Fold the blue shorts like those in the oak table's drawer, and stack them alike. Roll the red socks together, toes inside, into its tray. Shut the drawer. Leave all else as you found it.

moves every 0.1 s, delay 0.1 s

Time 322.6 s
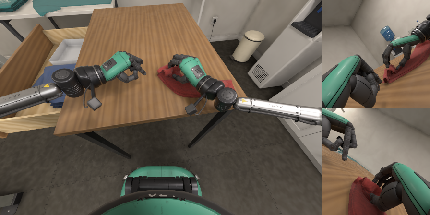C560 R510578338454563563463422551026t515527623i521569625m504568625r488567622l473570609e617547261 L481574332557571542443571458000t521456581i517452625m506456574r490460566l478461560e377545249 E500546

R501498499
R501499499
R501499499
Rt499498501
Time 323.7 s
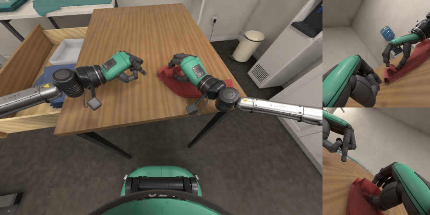C560 R510577337454564562463423552029t515524625i521569625m504569625r488569622l473572609e618546260 L481574332557571542443571458000t521456581i517452625m506456574r490460566l478461560e377545249 E500546

R505495493495500496500
R505494492494500495500
R505494493492500495500t500501500
R504492494491500494500
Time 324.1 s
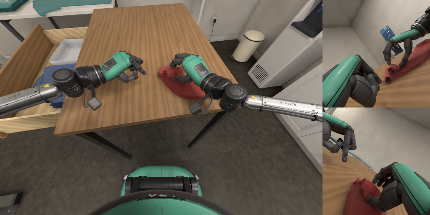C560 R512576335458570558459429557032t515522625i521569625m504569625r488570622l473572609e620541259 L481574332557571542443571458000t521456581i517452625m506456574r490460566l478461560e377545249 E500546

R503492495490500493500
R502491496490500493500
R501491497490500493500
R500491499490500493500e497477509
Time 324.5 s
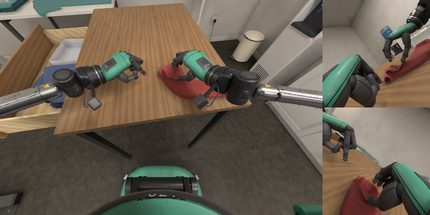C560 R514573332466581548452441565030t515524625i521569625m504569625r488570622l473572609e620534260 L481574332557571542443571458000t521456581i517452625m506456574r490460566l478461560e377545249 E500546

R499490501489500493500
R497490503489500493500
R496490504489500493500
R495490505490500493500
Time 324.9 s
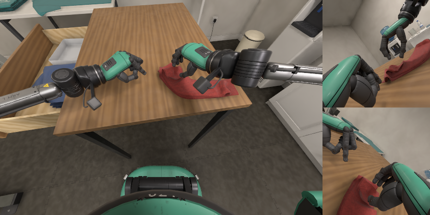C560 R514570333475590535447456573030t515524625i521569625m504569625r488570622l473572609e617525265 L481574332557571542443571458000t521456581i517452625m506456574r490460566l478461560e377545249 E500546

R495491506490500493500
R494492507490500493500
R494492508489500493500
R493493509489500493500
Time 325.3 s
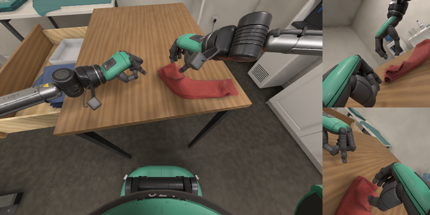C560 R512567335484596523443473578030t515524625i521569625m504569625r488570622l473572609e612517272 L481574332557571542443571458000t521456581i517452625m506456574r490460566l478461560e377545249 E500546

R493495509490500494500e482484516
R492498509490500494500e479485517
R492498511490500493500
R491499512490500493500
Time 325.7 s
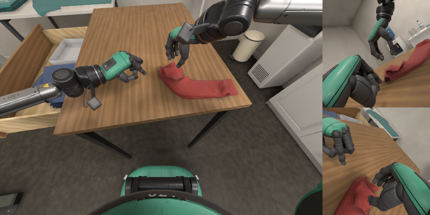C560 R509566339495600506441492581030t515524625i521569625m504569625r488570622l473572609e603512279 L481574332557571542443571458000t521456581i517452625m506456574r490460566l478461560e377545249 E500546

R490499514491500493500
R489500515491500493500
R488501516491500493500
R488501515492500494500
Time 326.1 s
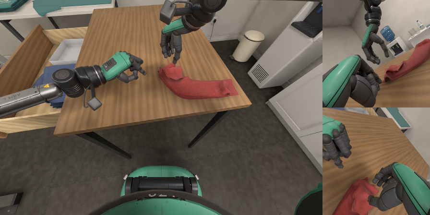C560 R506566344504600495441507581030t515524625i521569625m504569625r488570622l473572609e592509286 L481574332557571542443571458000t521456581i517452625m506456574r490460566l478461560e377545249 E500546

R489501514493500495500
R491501511494500496500
R494502508496500497500
R496501505498500498500
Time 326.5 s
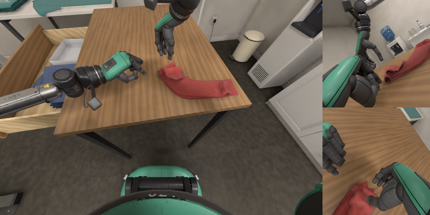C560 R502567349512598484442520579030t515524625i521569625m504569625r488570622l473572609e583510291 L481574332557571542443571458000t521456581i517452625m506456574r490460566l478461560e377545249 E500546

hold
R499499501500500500500
hold
hold
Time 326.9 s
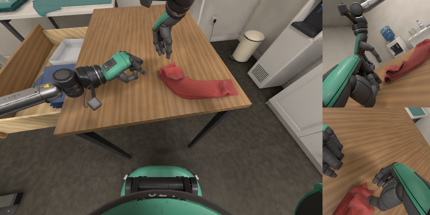C560 R501567350512598483442521579030t515524625i521569625m504569625r488570622l473572609e581510292 L481574332557571542443571458000t521456581i517452625m506456574r490460566l478461560e377545249 E500546

R501502498t500504500i500497500m500497500r500497500l500497500
R502504497501500501500t501506499m500499500l500496500
R503507496502500501500t501517496i500492498m500496499e507500497
R503508495503500502500t500504499i500498500m500499500r500499500e509499496
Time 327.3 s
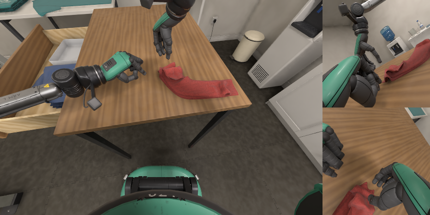C560 R501568349511598484442519579023t515528624i521566625m504568625r488567622l473569609e583510291 L481574332557571542443571458000t521456581i517452625m506456574r490460566l478461560e377545249 E500546

R504509495503500502500t499496501i500501500m500498500
R503511496503500502500
R502511497503500502500
R502512497503500502500
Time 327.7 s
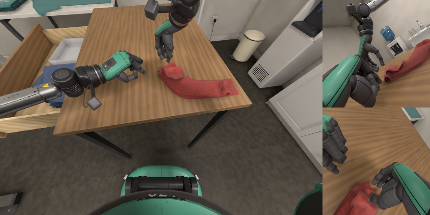C560 R502572347509599488442515580022t515528624i521566625m504566625r488567622l473568609e587511290 L481574332557571542443571458000t521456581i517452625m506456574r490460566l478461560e377545249 E500546

R501511498503500502500
R501511499503500502500
R501512499502500502500
R500512499502500502500
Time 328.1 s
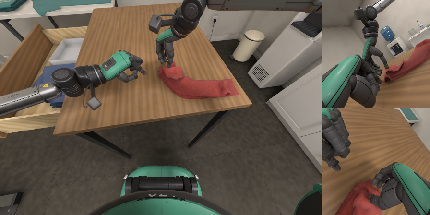C560 R503576347506600492441510580023t514528625i521566625m504565625r488567622l473568609e589513289 L481574332557571542443571458000t521456581i517452625m506456574r490460566l478461560e377545249 E500546

R500512499
R501510499
R501508499501500500500
R501506500
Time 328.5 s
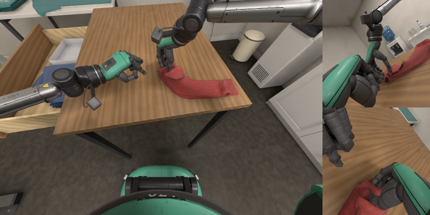C560 R503581346504600494441508580023t515528625i521566625m504565625r488567622l473568609e590515289 L481574332557571542443571458000t521456581i517452625m506456574r490460566l478461560e377545249 E500546

hold
hold
R500501500
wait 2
R501501499t500506500i500496500m500495500r500495500l500495500
R501501498
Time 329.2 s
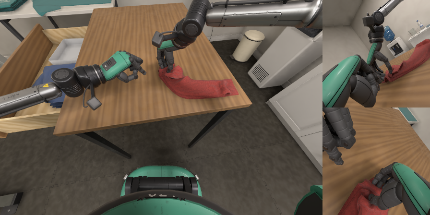C560 R503582347504600494441507580021t515528625i521565625m504564625r488566622l473567609e590516289 L481574332557571542443571458000t521456581i517452625m506456574r490460566l478461560e377545249 E500546

R502501498i500496500m500495500r500495500l500495500
R502501498t500506499i500496500m500495500r500495500l500495500e502497498
R501501498t500506499i500496500m500495500r500495500l499495500
R501501498i500496500m500495500r500495500l500495500
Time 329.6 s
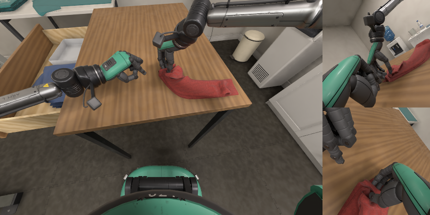C560 R504582346504600494441507581011t515533625i521561625m504559625r488559622l473561609e590515289 L481574332557571542443571458000t521456581i517452625m506456574r490460566l478461560e377545249 E500546

R501502498t500505500i500495500m500495500r500495500l500495500
R502501498i500495500m500495500r500495500l500495500
R502501498t500505500i500495500m500494500r500495500l500495500
R502501498t500506500i500494500m500494500r500495500l500495500
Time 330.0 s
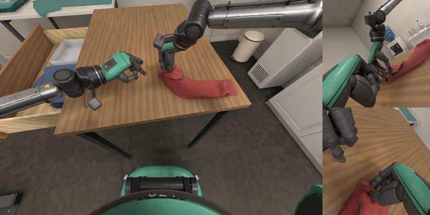C560 R504582345504600494441507580003t515537625i521556626m504554626r488553622l473555609e591515289 L481575332557571542443571458000t521456581i517452625m506456574r490460566l478461560e377545249 E500546

Rt500506500i500493499m500493499r500495500l500495500
Rt500503499i500492498r500496500
R501502499t501513496i499492497m501494497
Rt503530487i498484493m501490494
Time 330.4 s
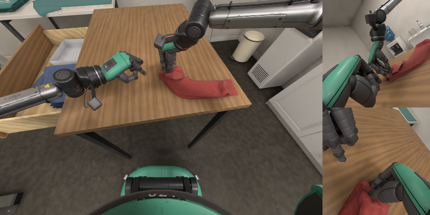C560 R504582345504600495441507580000t515536626i522553626m503551627r487548622l472549609e591515288 L481575332557571542443571458000t521456581i517452625m506456574r490460566l478461560e377545249 E500546

Rt506544477i497477489m502486492
Rt507547473i498474487m502484491
hold
hold
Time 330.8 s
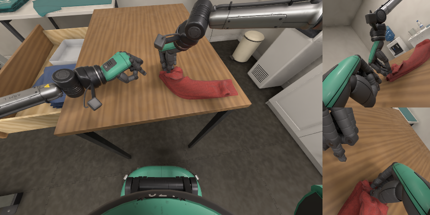C560 R504582345504600495441507580000t515539625i521553626m502550627r487547622l473549609e591515288 L481575332557571542443571458000t521456581i517452625m506456574r490460566l478461560e377545249 E500546

hold
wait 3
R500500499502500502500
R501497499504500503500
R501495498507500505500
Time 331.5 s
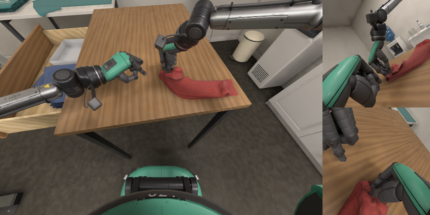C560 R505582345502600497441504581000t515540625i521553626m503550627r487547622l473549609e593515287 L481575332557571542443571458000t521456581i517452625m506456574r490460566l478461560e377545249 E500546

R501493498509500506500
R502493497509500507500i497473486
R502492497509500507500
R502493497510500507500
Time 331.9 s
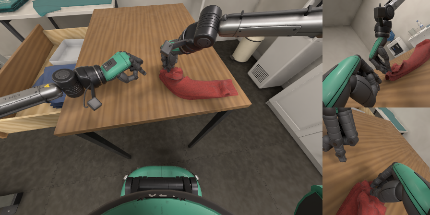C560 R505579344493599509441489580000t515540625i522554627m503549626r487547622l473549609e599517284 L481575332557571542443571458000t521456581i517452625m506456574r490460566l478461560e377545249 E500546

R503494496510500507500
R504495495509500507500
R504495495509500506500
R504496495508501505500
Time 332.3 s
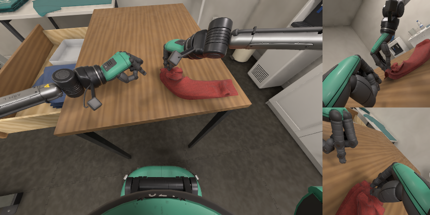C560 R506577343484596522443472577000t515541625i522554627m503549626r487547622l473549609e605521279 L481575332557571542443571458000t521456581i517452625m506456574r490460566l478461560e377545249 E500546

R503497496506500504500
R501499498503500503500
hold
hold
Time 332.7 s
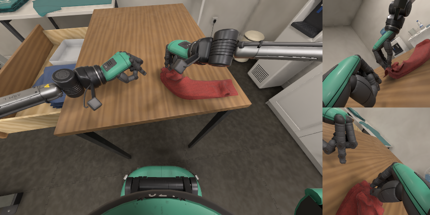C560 R506576342480594528445466576000t515541625i522554627m503549626r487547622l473549609e608523277 L481575332557571542443571458000t521456581i517452625m506456574r490460566l478461560e377545249 E500546

hold
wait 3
R501500499501500500500
R502500498502500501500
R503500497504500502500
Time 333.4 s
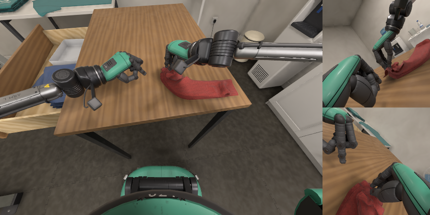C560 R506576342479594529445465575000t515541625i522554627m503549626r487547622l473549609e608524276 L481575332557571542443571458000t521456581i517452625m506456574r490460566l478461560e377545249 E500546

R503500496505500503500
R503501495505500504500
R503501495505500504500
R503501495506500504500
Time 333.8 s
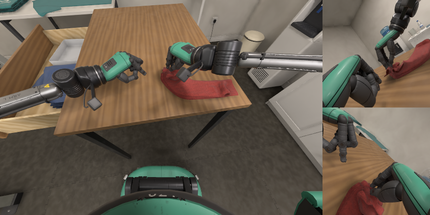C560 R507576340475590535447457573000t515541625i522554627m503549626r487547622l473549609e611528273 L481575332557571542443571458000t521456581i517452625m506456574r490460566l478461560e377545249 E500546

R504500495506500504500
R504501495506500504500
R504501495506500504500
R504502494506500504500
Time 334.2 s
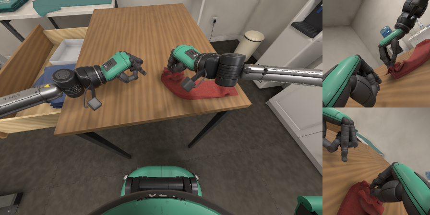C560 R509576339469585543450447568000t515541625i522554627m503549626r487547622l473549609e614533269 L481575332557571542443571458000t521456581i517452625m506456574r490460566l478461560e377545249 E500546

R504503494506500504500
R504504494506500504500
R504505494505500504500
R504506495505500504500
